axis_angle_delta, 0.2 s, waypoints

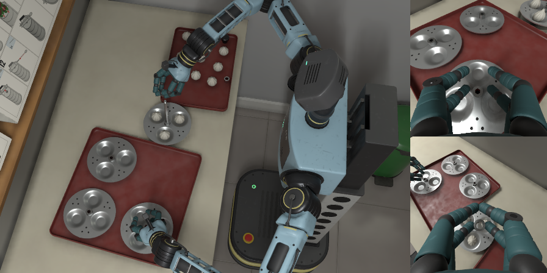R 532 -127 981, 52 47 -71, 68 -73 1, 0, tips 19 -5 131, 19 7 130, -19 18 131, -19 -14 131. L 524 266 817, 48 -57 -67, -77 -64 0, 29, tips 19 22 131, 19 -23 131, -19 -23 131, -19 23 131. Base. Camera 305 699 2390, 4 -44 -90, -99 -14 3

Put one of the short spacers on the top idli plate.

right position: -0.6 1.7 -0.1; rotation: 0.14 0.12 0.98 3.8; thumb: 0.0 0.2 -0.1; index: 0.0 -0.4 -0.2; middle: 0.0 -0.5 -0.2; ring: 0.0 0.6 -0.2
left position: -0.1 0.0 0.0; gripper: 2.8; thumb: 0.0 0.0 0.0; index: 0.0 0.0 0.0; middle: 0.0 0.1 0.0; ring: 0.0 0.0 0.0
base: 0.1 0.0 0.0
